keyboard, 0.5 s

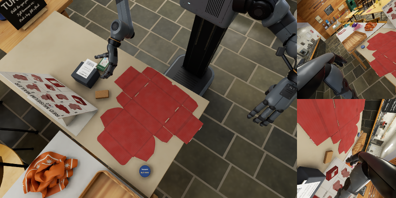R -286 843 506, -85 45 -27, 42 26 -87, 96, tips 17 -13 122, 29 106 123, 6 107 125, -18 107 121. L 381 641 212, 0 100 0, 61 0 80, 96, tips 17 13 122, 29 -106 123, 6 -107 125, -18 -107 121. Base. Camera 1821, -4 93 35, 100 4 0

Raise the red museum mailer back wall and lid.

R> d24 f49 w5 k11 e39 l36
